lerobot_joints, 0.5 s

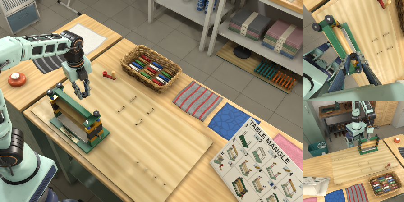R joints 57 3 45 119 -3 59 -70, 387 -82 260, 0 -1 -100, 86 -50 1, 25. Torso joints 415. Base. Camera -270 -619 1253, 58 20 -79, 37 -93 3
{"j1.pos": 56.7, "j2.pos": 2.7, "j3.pos": 45.2, "j4.pos": 118.5, "j5.pos": -2.8, "j6.pos": 59.3, "j7.pos": -69.8, "grip.pos": 18, "t1.pos": 414.7, "forward.pos": 0.0, "left.pos": 0.0, "turn_left.pos": 0.0}

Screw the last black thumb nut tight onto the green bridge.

{"j1.pos": 65.4, "j2.pos": -10.7, "j3.pos": 37.7, "j4.pos": 128.0, "j5.pos": 6.4, "j6.pos": 60.9, "j7.pos": -95.4, "grip.pos": 14, "t1.pos": 414.4, "forward.pos": 0.1, "left.pos": 0.0, "turn_left.pos": 0.0}
